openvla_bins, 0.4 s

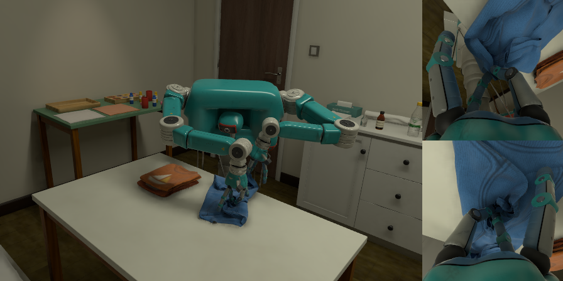R 83 230 1251, -9 93 35, -72 -31 62, 0, tips 0 -5 124, 82 0 119, 0 5 127, -83 0 118. L 156 131 1405, -36 85 37, -45 19 -87, 0, tips 0 4 123, 76 0 121, 0 -8 121, -85 0 118. Base. Camera 655, 3 -94 -33

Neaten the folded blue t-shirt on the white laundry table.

128 127 128 128 128 128 1 128 128 128 126 128 129 128 128 128 131 128 130 128 128 128 128 128 128 0 128 128 128 128 128 128 128 128 128 128 128 128 128 128 128
